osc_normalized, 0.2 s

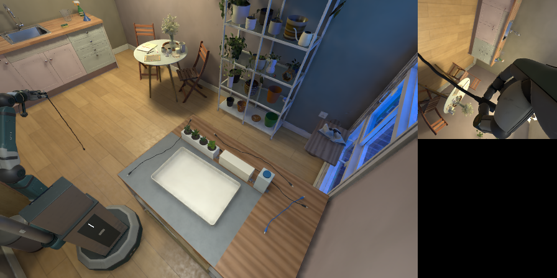R 274 -403 1436, -14 -89 -43, 99 -10 -13, 4, tips 17 30 107, 19 54 108, 7 45 63. Base. Camera -1010 -73 2159, 30 -56 -77, -87 -49 2

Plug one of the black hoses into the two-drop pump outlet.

[0.000, 0.000, 0.000, 0.000, 0.000, 0.000, 1.00, 0.000, 0.000, 0.000, 0.000, 0.000, 0.000, 0.000, 0.000, 0.000, 0.081, -0.001, -0.047]
